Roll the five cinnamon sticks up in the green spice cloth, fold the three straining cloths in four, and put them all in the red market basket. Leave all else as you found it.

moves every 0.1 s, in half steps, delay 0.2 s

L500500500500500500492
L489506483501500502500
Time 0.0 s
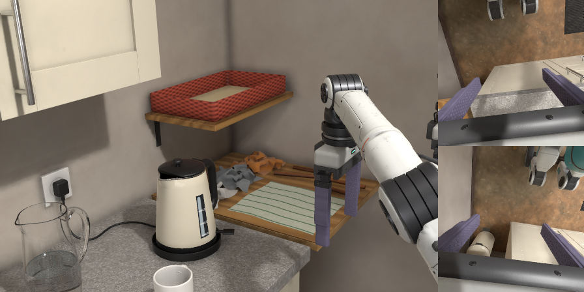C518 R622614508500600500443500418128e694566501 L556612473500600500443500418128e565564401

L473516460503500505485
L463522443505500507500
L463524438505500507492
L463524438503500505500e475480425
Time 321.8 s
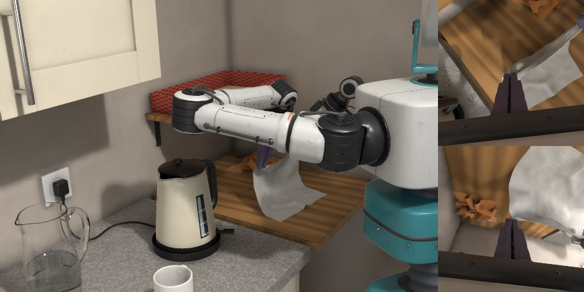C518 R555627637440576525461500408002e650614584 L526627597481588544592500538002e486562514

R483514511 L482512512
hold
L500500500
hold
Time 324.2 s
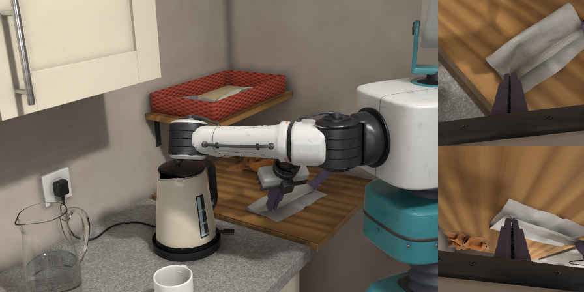C518 R570654619443577529454500411002e668634568 L534654584484584552596500529002e484576510

R508512494 L507512493500500500500
hold
hold
hold
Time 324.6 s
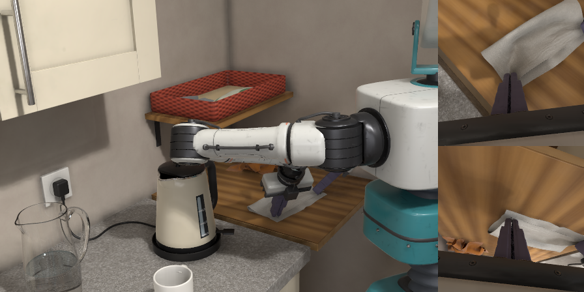C518 R572657617443577529454500411002e671636566 L536657582485584552596500529002e485578511

R508500497 L505500497
R514502495500502500510 L510502490500500500510
R512502497500502500507 L509502492500500500507
hold
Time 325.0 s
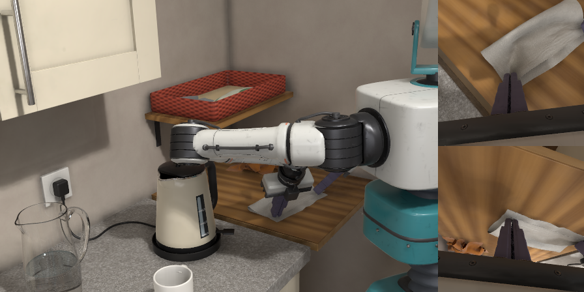C518 R573657616443577529454500411002e672636566 L537657581485584552596500528002e485579511

hold
hold
hold
hold
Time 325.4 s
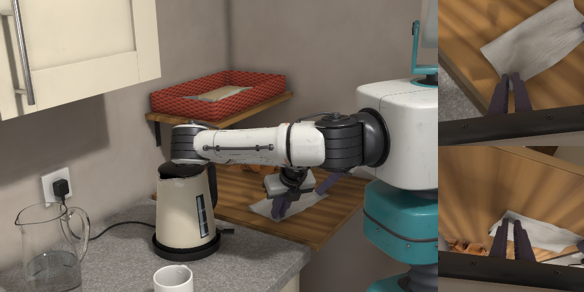C518 R574657616443577530453500411009e673636565 L538657580485584552596500528008e485579511

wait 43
R500500500500500500508 L500500500500500500508
hold
hold
hold
hold
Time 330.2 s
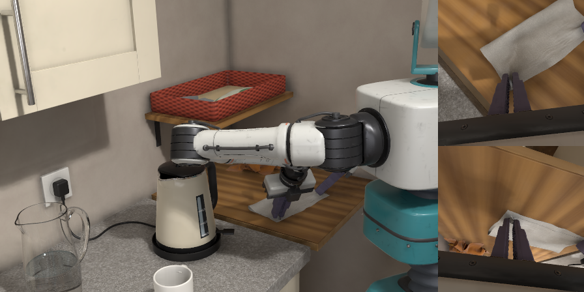C518 R574657616443577530454500411014e673636565 L538657580485584552596500528008e485579511

hold
R500500500500500500508 L500500500500500500508
hold
hold
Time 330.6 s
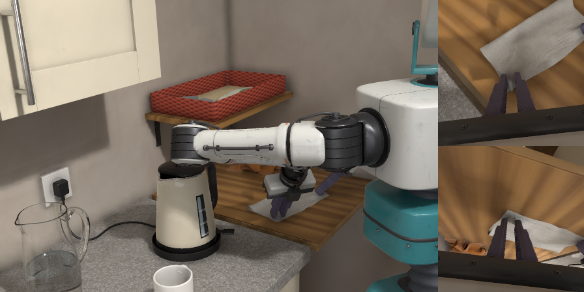C518 R574657616443577530454500411016e673636565 L538657580485584552596500528016e485579511

hold
R500486500 L498486501500498500500
R502472499499502498504 L498472501498496501500
R502466499 L497466502497496499503
R502466499498502497500 L496464505497494499500
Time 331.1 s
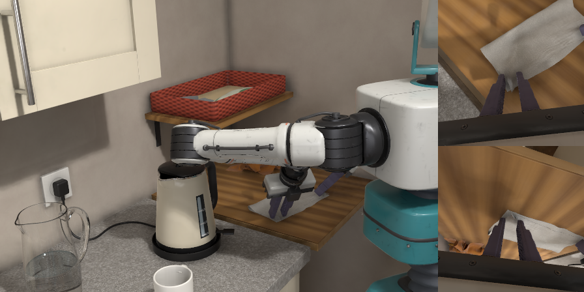C518 R574656616443577530454500411024e673636565 L538656580485584552596500529024e485579511

R496472491498504497500 L492468517493488497500
R489482481498506497500 L492474534488482493500e514472534
R485488474498508497500 L491478547484480491500
R482488471498508497503 L492478552484478494500
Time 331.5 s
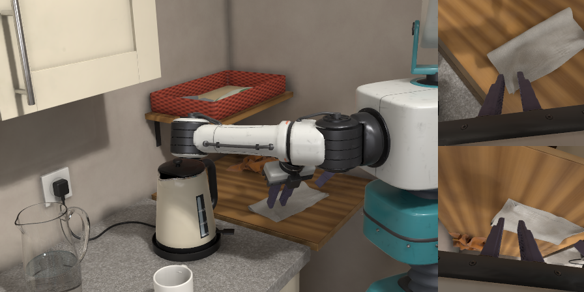C518 R574649615445578530451500413028e670634568 L537649582482586548594500535027e485575513

R481490469497508495500 L492480552485478493500
R481494469498508494500 L497484553487480492500
R477498470498506494500 L501494550488480493500
R474502469497506495500 L507504549491482494500
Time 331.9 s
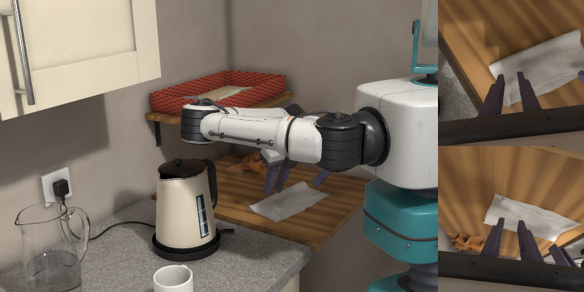C518 R570646609450580532446499416028e663634568 L535644593481592534587500550027e490570523

R472506470495508496500 L511512548493482493500
R472508470497508495500 L514516549493482493500
R471510471497506495500 L514520549494482495500
R472510473498506497500 L514520546494484495500
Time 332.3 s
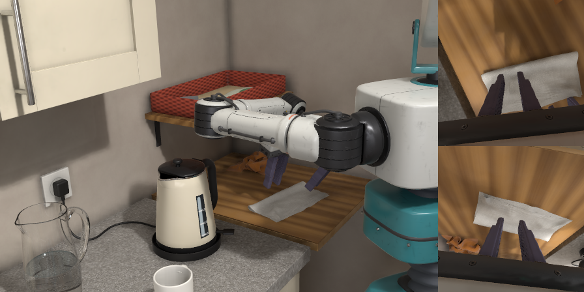C518 R565647602455583533441500419031e655634566 L536644604482595524579500562027e498571533

R483506482499504498500 L509512528
L503504508500498500500
hold
hold
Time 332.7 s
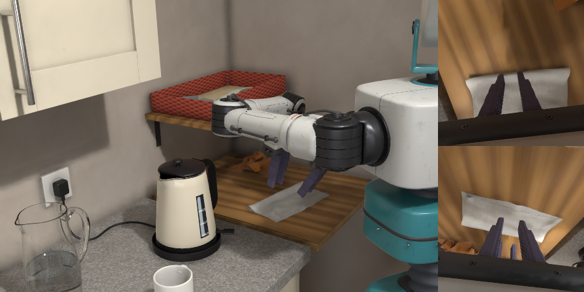C518 R559648597458585533438500422031e649633564 L539648613483597517571500570027e506573541

R498500501
hold
L498498501
hold
